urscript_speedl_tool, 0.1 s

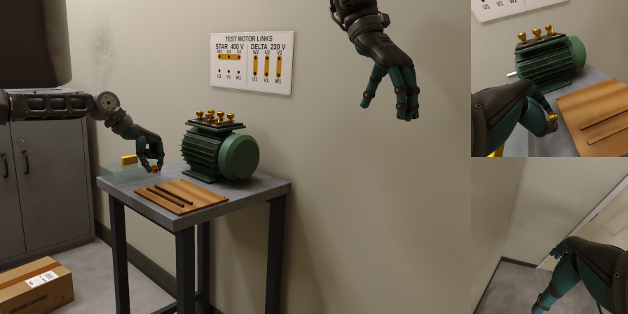R 288 94 733, 2 100 4, 41 3 -91, 96, tips 15 -12 123, 21 106 124, 4 106 125, -13 107 122. L -230 328 1089, 24 94 -24, -72 1 -69, 7, tips 15 -30 124, 16 -60 126, 6 -44 68, -10 -40 60. Base. Camera 370, 1 26 97, 100 -2 0

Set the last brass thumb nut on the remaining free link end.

speedl(in_tool([0.000, 0.000, 0.000, 0.00, 0.00, 0.00]), a=5) # right
rq_move(0) # right
set_thumb([0.000, 0.000, 0.000]) # right
set_index([0.000, 0.000, 0.000]) # right
set_middle([0.000, 0.000, 0.000]) # right
set_ring([0.000, 0.000, 0.000]) # right
speedl(in_tool([0.003, -0.004, -0.008, 0.00, 0.00, 0.00]), a=5) # left
rq_move(255) # left
set_thumb([0.000, 0.000, 0.000]) # left
set_index([0.000, 0.000, 0.000]) # left
set_middle([0.000, 0.000, 0.000]) # left
set_ring([0.000, 0.000, 0.000]) # left
set_base([0.000, 0.000, 0.00])
